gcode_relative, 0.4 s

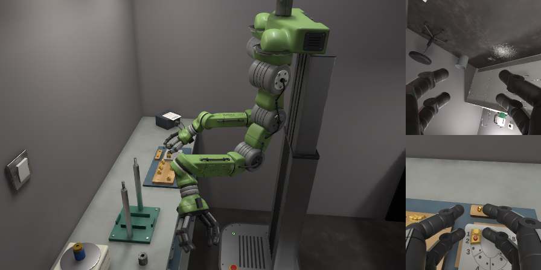R 522 -91 870, 79 10 -61, 13 -99 0, 23, tips 18 -19 146, 18 20 147, -18 20 147, -18 -20 146. L 285 611 956, -30 70 -64, -78 -57 -26, 66, tips 18 41 147, 18 -41 147, -18 -41 147, -18 41 147. Base. Camera 228 1288 1711, 7 -87 -48, -100 -9 1

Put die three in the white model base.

T1 G91 G1 X5.4 Y18.4 Z5.6 A-0.1 B0.3 C20.1 S23.3
T2 G91 G1 X0.0 Y0.0 Z0.0 A0.0 B0.0 C0.0 S66.2
